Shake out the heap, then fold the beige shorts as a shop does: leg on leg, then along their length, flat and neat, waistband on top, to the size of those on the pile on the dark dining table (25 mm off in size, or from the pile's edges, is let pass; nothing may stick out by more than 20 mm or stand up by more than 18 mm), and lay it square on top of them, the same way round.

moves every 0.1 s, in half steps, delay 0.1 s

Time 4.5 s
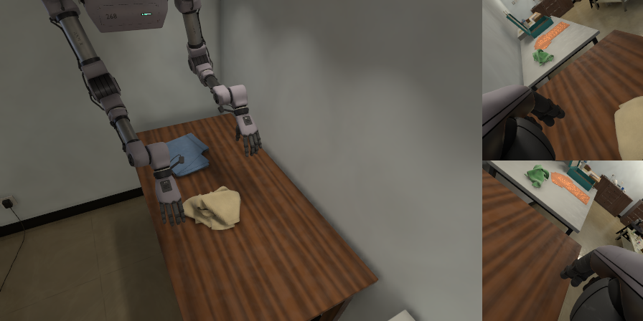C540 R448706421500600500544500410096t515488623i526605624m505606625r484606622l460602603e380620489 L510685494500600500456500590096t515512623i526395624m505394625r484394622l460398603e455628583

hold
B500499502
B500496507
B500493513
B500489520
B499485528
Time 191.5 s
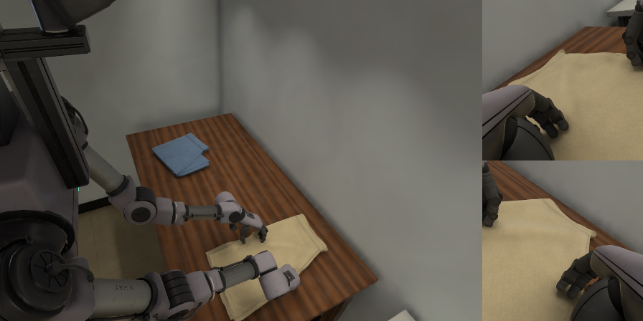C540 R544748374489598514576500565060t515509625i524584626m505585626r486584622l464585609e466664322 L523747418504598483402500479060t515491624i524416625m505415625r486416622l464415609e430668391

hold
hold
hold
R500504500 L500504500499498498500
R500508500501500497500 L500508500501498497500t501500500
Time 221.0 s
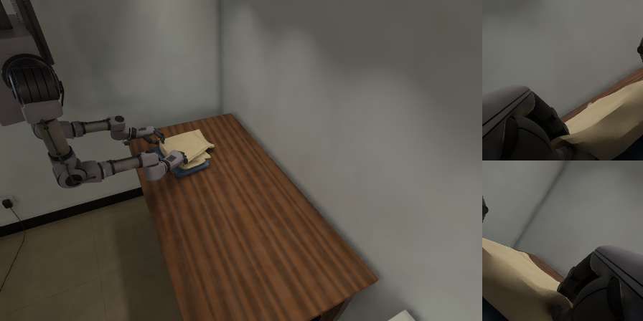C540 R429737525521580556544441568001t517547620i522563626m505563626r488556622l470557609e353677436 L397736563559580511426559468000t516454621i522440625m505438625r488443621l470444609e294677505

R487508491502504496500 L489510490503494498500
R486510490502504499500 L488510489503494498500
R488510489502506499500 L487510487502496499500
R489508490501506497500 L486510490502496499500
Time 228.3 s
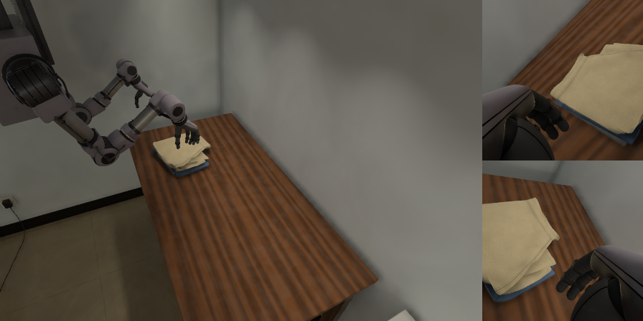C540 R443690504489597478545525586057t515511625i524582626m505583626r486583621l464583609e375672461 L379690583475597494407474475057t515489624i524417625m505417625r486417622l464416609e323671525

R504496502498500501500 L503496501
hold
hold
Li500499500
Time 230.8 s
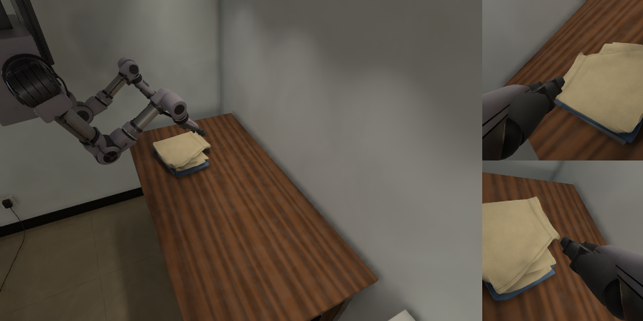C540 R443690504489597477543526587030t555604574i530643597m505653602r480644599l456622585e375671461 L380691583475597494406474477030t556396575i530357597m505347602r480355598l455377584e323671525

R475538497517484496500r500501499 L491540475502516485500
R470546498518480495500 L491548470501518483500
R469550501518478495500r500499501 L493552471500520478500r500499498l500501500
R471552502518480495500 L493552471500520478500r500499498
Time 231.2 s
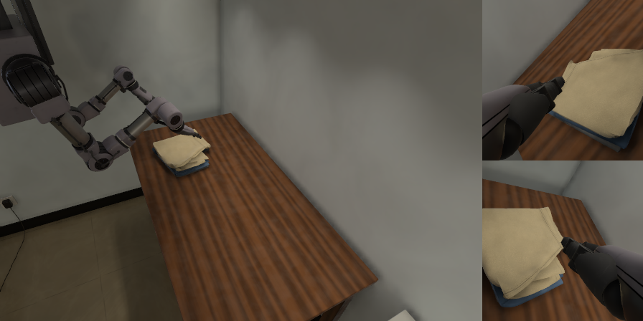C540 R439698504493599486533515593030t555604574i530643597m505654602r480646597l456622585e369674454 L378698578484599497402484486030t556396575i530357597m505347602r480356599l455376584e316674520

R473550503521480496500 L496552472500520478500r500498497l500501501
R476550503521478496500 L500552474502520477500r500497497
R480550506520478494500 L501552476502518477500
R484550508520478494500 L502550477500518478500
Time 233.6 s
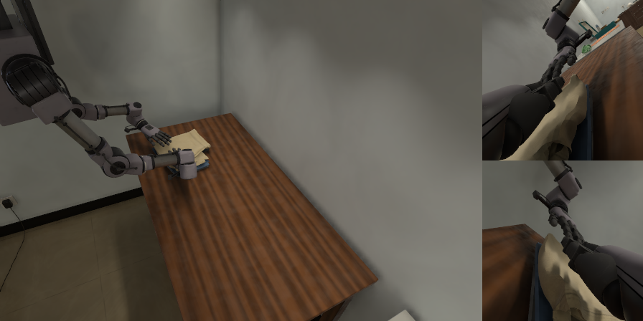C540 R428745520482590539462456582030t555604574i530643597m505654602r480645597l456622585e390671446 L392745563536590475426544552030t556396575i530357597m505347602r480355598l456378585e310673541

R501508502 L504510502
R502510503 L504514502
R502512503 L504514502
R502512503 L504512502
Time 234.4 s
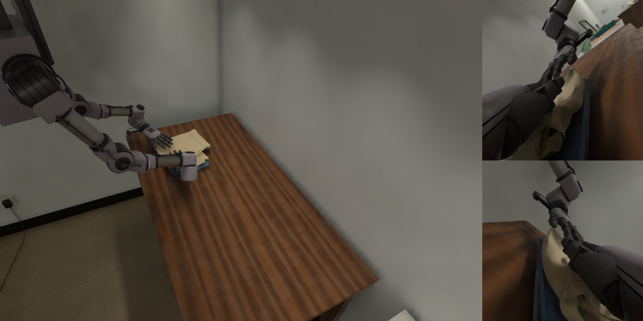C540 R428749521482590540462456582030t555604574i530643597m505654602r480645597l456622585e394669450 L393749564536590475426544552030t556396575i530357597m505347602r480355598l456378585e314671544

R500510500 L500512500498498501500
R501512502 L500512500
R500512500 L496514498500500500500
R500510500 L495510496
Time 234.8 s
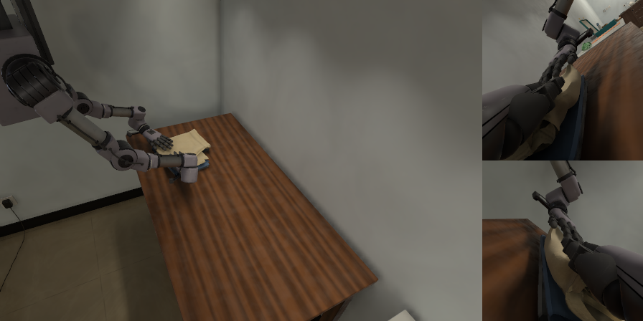C540 R428751521482590540462456582030t555604574i530643597m505654602r480645597l456622585e397668452 L393752563536590475426544551030t556396575i530357597m505347602r480355598l456378585e317669546

R498512497 L492508495
R497510495 L491506494
R495508496 L490504492
R494508494 L492504491
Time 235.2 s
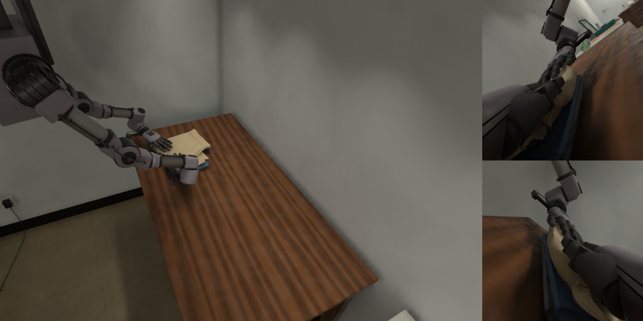C540 R428753521482590540462456582030t555604574i530643597m505654602r480645597l456622585e399666453 L392754563536590475426544551030t556396575i530357597m505347602r480355598l456378585e317669546

R492506495 L489504490
R493504493 L490502492
R490502492 L488502489
R490502492 L488502489
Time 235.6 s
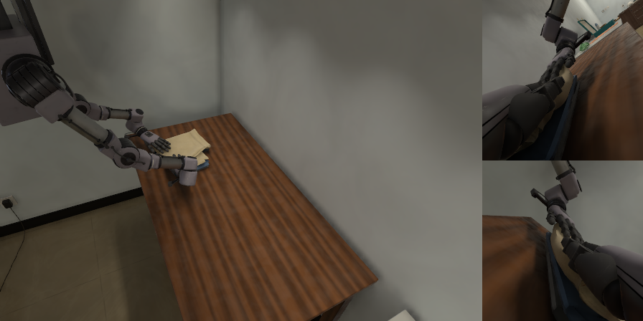C540 R426755520482590539462456582030t555604574i530643597m505654602r480645597l456622585e397668452 L390755560536590475426544551030t556396575i530357597m505347602r480355598l456378585e313671543

R490502492 L489502490
R494500494 L491500494
R495500496 L495500496
hold
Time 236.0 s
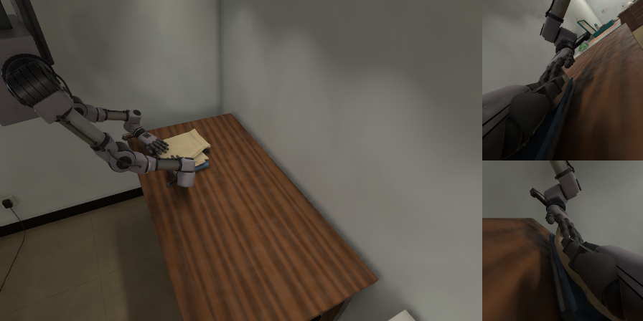C540 R425755518482590539462456582030t555604574i530643597m505654602r480645597l456622585e395669450 L388755559536590475426544551030t556396575i530357597m505347602r480355598l456378585e310672541

R500500500
hold
hold
R499492498501498502500 L500490500
R499480498 L499480498
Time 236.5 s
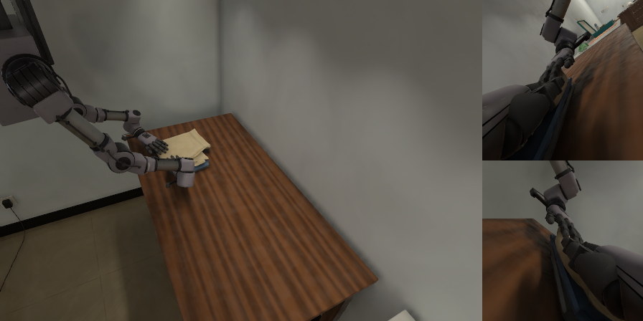C540 R424755518481590540462456581030t555604574i530643597m505654602r480645597l456622585e394669449 L387755558536590475426544551030t556396575i530357597m505347602r480355598l456378585e309673540

R497472495 L496472498
R493466493 L494468494
R492468491497502499500 L493468493502498503500
R491472489493506497500 L492472491503496505500
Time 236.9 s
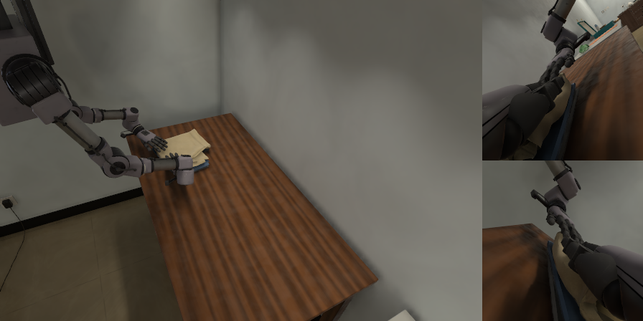C540 R424748517481590539462456581030t555604574i530643597m505654602r480645597l456622585e387673443 L386749558535590475426543551030t556396575i530357597m505347602r480355598l456378585e304675535

R484474486493506497500 L488476489503494505500
R480476484493506497500 L480476487504494507500
R479478478493506497500 L476478485504494507500
R477480475491506496500 L475480483504494507500
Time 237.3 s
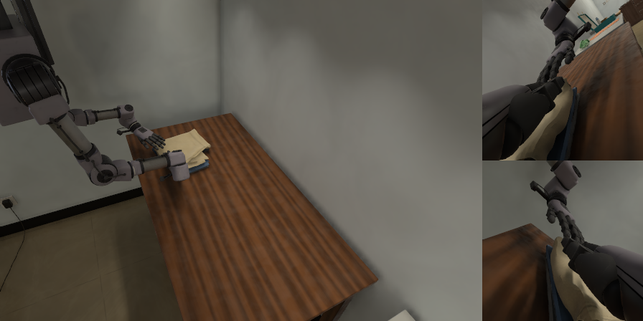C540 R420743513485592535464462585030t555604574i530643597m505654602r480645597l456622585e377676436 L383743555532592479422538549030t556396575i530357597m505347602r480355598l456378585e297677527

R472482471491506496500 L471480481505494508500
R469484470493506497500 L466484477505494508500
R466488465493506497500 L462488474504494507500
R465492463493504497500 L462490474504494507500
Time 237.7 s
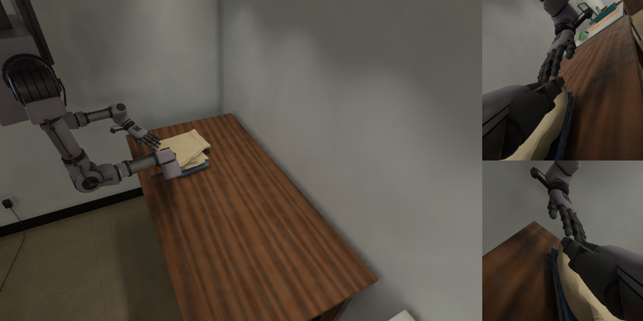C540 R415740508488594531467467589030t555604574i530643597m505654602r480645597l456622585e368678431 L377740552528595484418533547030t556396575i530357597m505347602r480355598l456378585e291678520

R471496469494504499500 L467494478503496505500
R480498477494504499500 L476496485502496503500
R490498488 L488498493
L496500498
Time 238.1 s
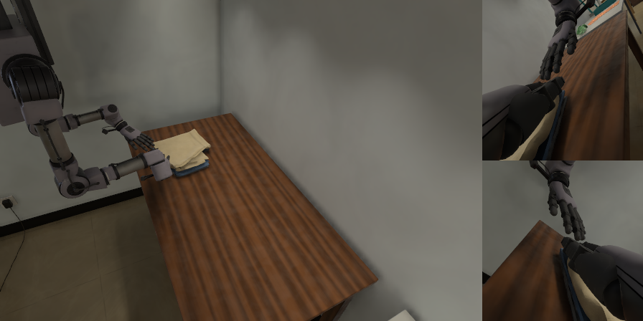C540 R409738501491596526470472591030t555604574i530643597m505654602r480645597l456622585e359678424 L370738547525596487415528545030t556396575i530357597m505347602r480355598l456378585e283677512

hold
hold
hold
hold
R504500507502498499500 L508500505500502500500
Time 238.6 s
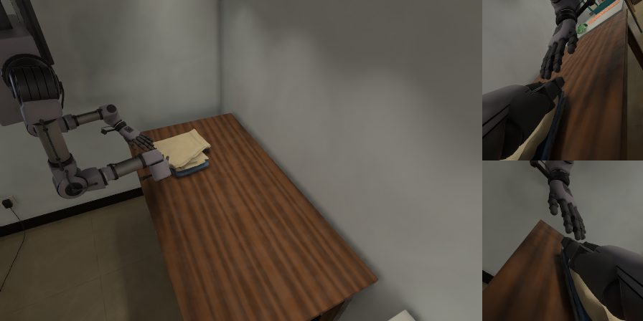C540 R409738500491596526470472591030t555604574i530643597m505654602r480645597l456622585e359678424 L369738547525596487415528545030t556396575i530357597m505347602r480355598l456378585e283677512

R511502514503496501500 L515502509499504498500
R520502523504496502500 L526502514498504497500
R526504526506494501500 L531504518495506496500
R526506529507494503500 L533508522497506495500
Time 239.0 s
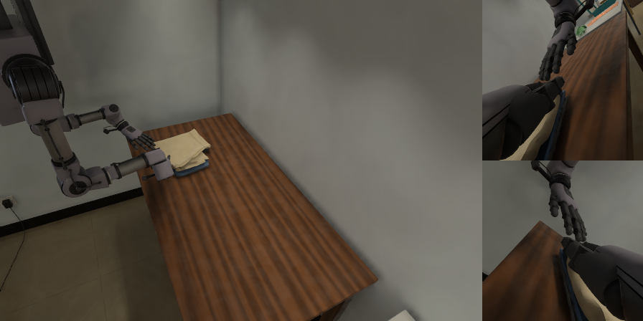C540 R411739503490595528468470590030t555604574i530643597m505654602r480645597l456622585e362678427 L373739549526596486416529546030t556396575i530357597m505347602r480355598l456378585e286678515

R526510529507494503500 L533510522497508495500
R523512525507494503500 L532512520497508495500
R522512524506494501500 L529512519496506493500
R522514524506494501500 L528516518496506493500
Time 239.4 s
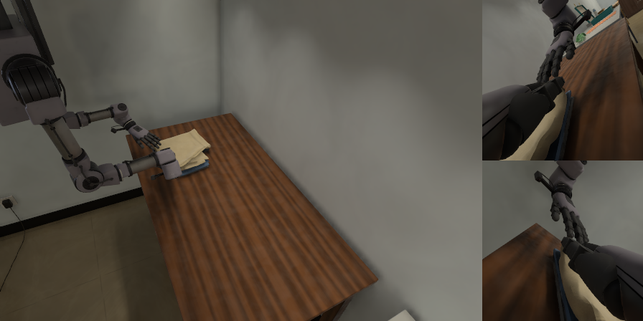C540 R416741509486594532465465587030t555604574i530643597m505654602r480645597l456622585e371677432 L380741553528594482420534550030t556396575i530357597m505347602r480355598l456378585e294678523

R518514524507494503500 L528516518497506495500
R517518520507494503500 L528518518497506495500
R516518518506494501500 L525518517497506495500
R516520518506494501500 L524520515497506495500
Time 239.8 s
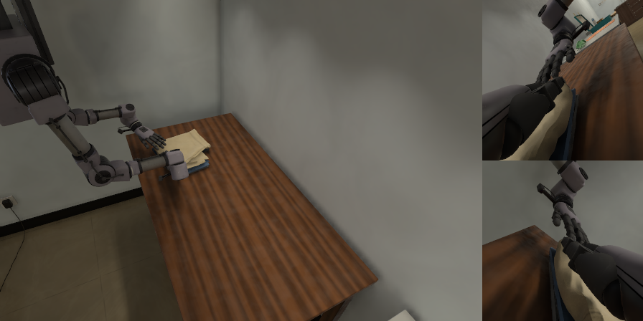C540 R420744514483592535461461583030t555604574i530643597m505654602r480645597l456622585e380676439 L386744556531592478424539552030t556396575i530357597m505347602r480355598l456378585e302676531

R516524518504494502500 L524524515497506495500
R514530515504494502500 L522528517498504497500
R510534512504496502500 L520532516498504497500
R507534507 L511534510
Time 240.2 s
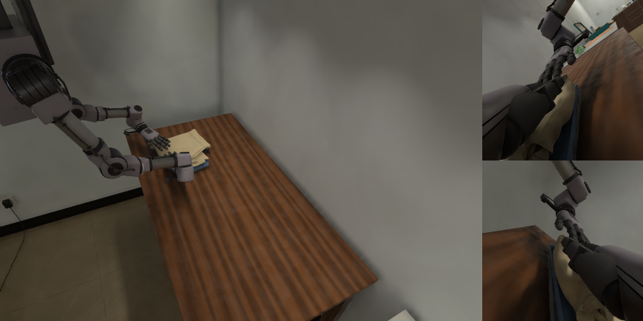C540 R424750518480590538458457580030t555604574i530643597m505654602r480645597l456622585e392670449 L392750560534590474428543554030t556396575i530357597m505347602r480355598l456378585e315671543

R504532502501498502500 L505532504499502498500
R499526498500498500500 L499528498
R499516498 L500518500
R497508499 L499510498
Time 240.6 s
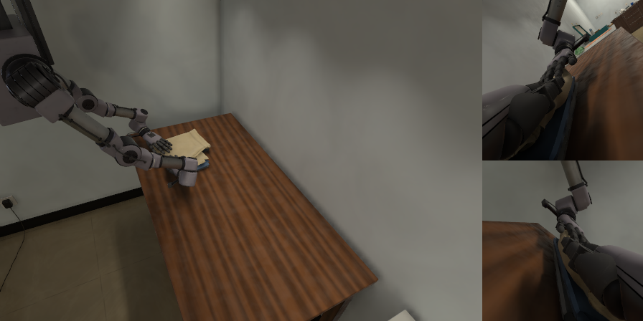C540 R424756519479590539457456579030t555604574i530643597m505654602r480645597l456622585e402664456 L393756561535590473429544555030t556396575i530357597m505347602r480355598l456378585e325663552

hold
hold
R499502498
hold
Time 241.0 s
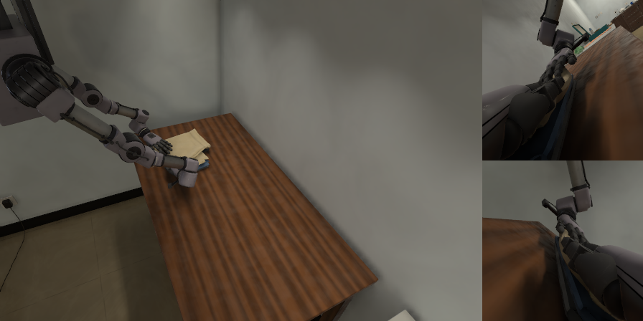C540 R424757519479590539457456579030t555604574i530643597m505654602r480645597l456622585e403663457 L393757561535590473429544555030t556396575i530357597m505347602r480355598l456378585e327662553

L500500500
Le495504496
hold
hold
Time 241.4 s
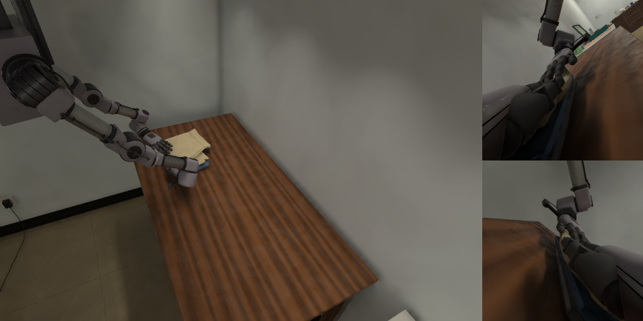C540 R424757519479590539457456579030t555604574i530643597m505654602r480645597l456622585e403662457 L393757561535590473429544555030t556396575i530357597m505347602r480355598l456378585e327662553

hold
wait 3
R500502500 L500502500
hold
R500500500 L500500500
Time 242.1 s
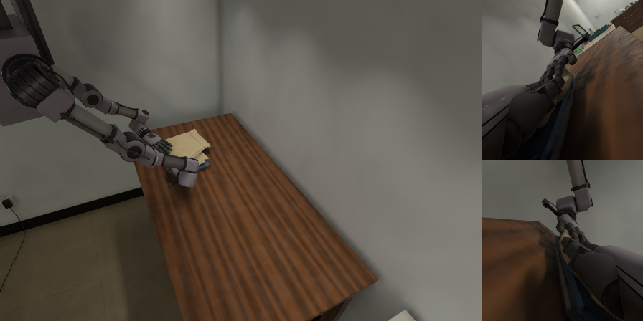C540 R424757519479590539457456579030t555604574i530643597m505654602r480645597l456622585e404662458 L393757561535590473429544555030t556396575i530357597m505347602r480355598l456378585e327661554

hold
hold
hold
Re508494505 Le514488510
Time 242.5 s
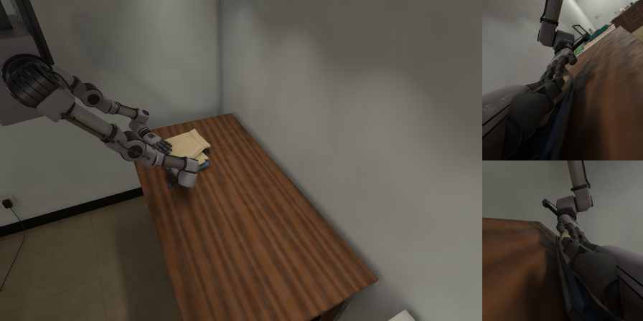C540 R424757519479590539457456579030t555604574i530643597m505654602r480645597l456622585e404662458 L393757561535590473429544555030t556396575i530357597m505347602r480355598l456378585e327661554

hold
hold
hold
hold
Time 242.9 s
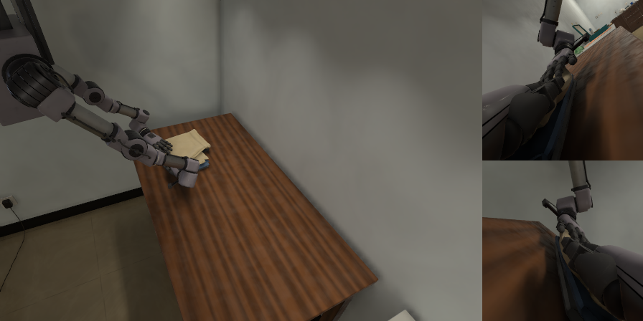C540 R424757519479590539457456579030t555604574i530643597m505654601r480645597l456622585e405661458 L393757561535590473429544555030t556396575i530357597m505347602r480355598l456378585e329660555

hold
hold
Re492506495
hold
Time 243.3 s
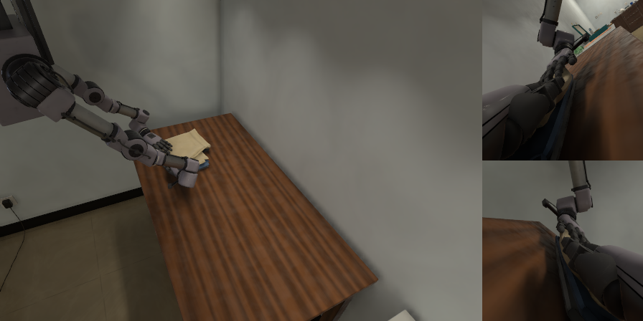C540 R424757519479590539457456579030t555604574i530643597m505654601r480645597l456622585e404662458 L393757561535590473429544555030t556396575i530357597m505347602r480355598l456378585e329660555

hold
hold
Re508494505
hold
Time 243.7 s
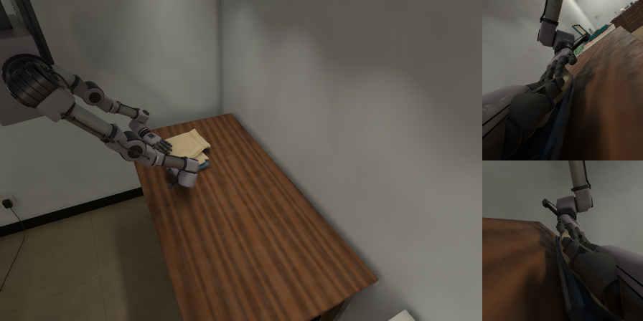C540 R424757519479590539457456579030t555604574i530643597m505654601r480645597l456622585e404662458 L393757561535590473429544555030t556396575i530357597m505347602r480355598l456378585e329660555

Re508494505
hold
hold
hold
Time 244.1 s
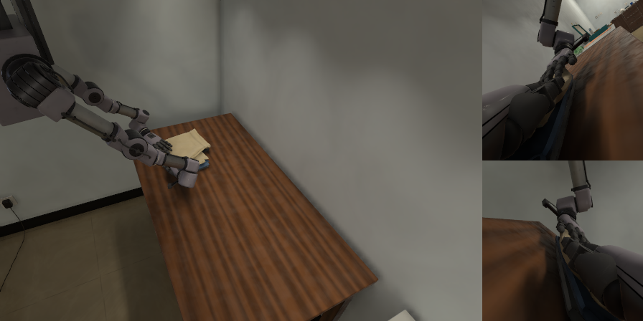C540 R424757519479590539457456579030t555604574i530643597m505654601r480645597l456622585e405661459 L393757561535590473429544555030t556396575i530357597m505347602r480355598l456378585e329660555

hold
hold
Re494506494
hold
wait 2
